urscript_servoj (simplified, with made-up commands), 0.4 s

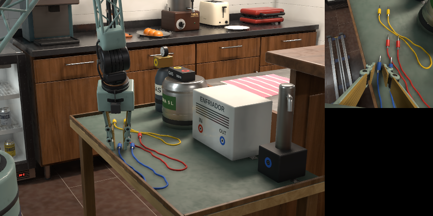R joints -36 48 124 133 12 -161, 577 460 28, 13 28 -95, 91 -43 0, 29. Torso joints 160. Camera -10 -1033 651, 43 85 -30, 89 -46 -1
servoj([-0.6289, 0.8373, 2.1667, 2.3156, 0.2033, -2.8078])
rq_move(213)
set_torso([0.160])

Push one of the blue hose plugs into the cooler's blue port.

rq_move(255)
